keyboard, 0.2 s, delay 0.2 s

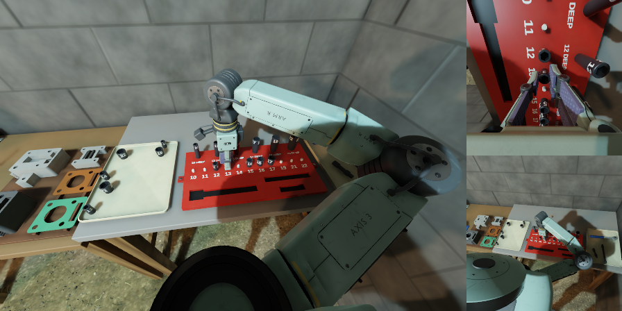R -20 413 360, 0 100 0, -13 0 99, 18. Base. Camera 459, 0 73 69, 100 0 0

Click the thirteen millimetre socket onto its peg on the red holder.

> z26
